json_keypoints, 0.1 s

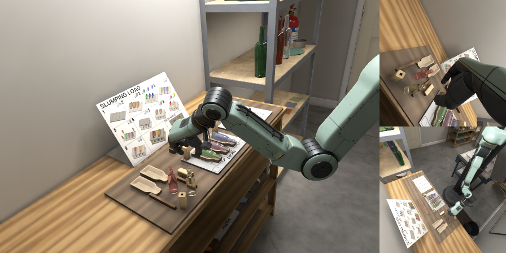R 633 174 169, 7 -34 -94, 99 16 1, 22, tips 19 27 149, 20 85 150, 8 52 90, -13 48 80. Base. Camera 219 786 697, 47 -72 -50, -86 -49 -10
{"arm": {"points": [624.6, 215.5, 281.8, 611.8, 171.1, 169.1, 653.6, 177.9, 169.6], "thumb": [19.4, 27.2, 148.7], "index": [19.9, 84.9, 149.7], "middle": [8.3, 52.4, 89.6], "ring": [-13.5, 48.1, 79.8]}, "base": [0.0, 0.0, 0.000]}

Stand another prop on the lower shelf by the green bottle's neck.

{"arm": {"points": [613.5, 269.8, 273.6, 601.8, 225.2, 160.8, 643.3, 233.8, 161.1], "thumb": [19.6, 27.1, 148.7], "index": [19.7, 84.1, 149.6], "middle": [8.2, 52.4, 89.8], "ring": [-13.5, 48.1, 79.9]}}
